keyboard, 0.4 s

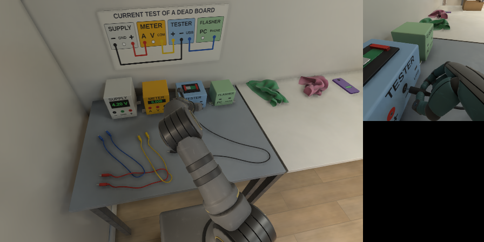R 61 655 667, -21 73 65, 98 17 12, 2, tips 15 29 90, 15 48 92, 5 38 52. Base. Camera 701, 0 75 66, 100 0 0

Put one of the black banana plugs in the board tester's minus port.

> a1 r1 w2 i6 e2 j1 x2 thumb -1 -10 7 index -2 8 7
